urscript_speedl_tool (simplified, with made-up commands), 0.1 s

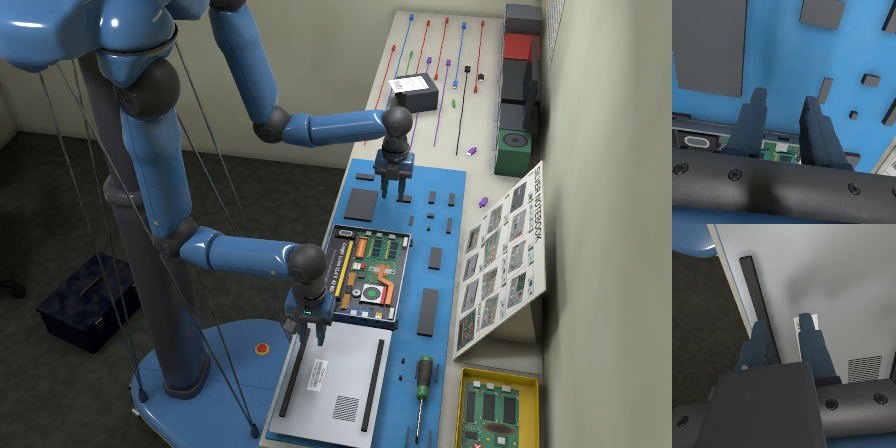R -63 1172 938, 0 100 0, 98 0 -21, 29. L 137 1169 1411, 0 100 0, 98 0 -20, 32. Base. Camera 1259, -1 67 74, 100 1 0

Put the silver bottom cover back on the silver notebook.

right: speedl(in_tool([-0.222, -0.041, -0.006, 0.00, 0.00, 0.00]), a=5)
right: rq_move(178)
left: speedl(in_tool([0.000, 0.000, 0.000, 0.00, 0.00, 0.00]), a=5)
left: rq_move(167)
set_base([0.000, 0.000, 0.00])
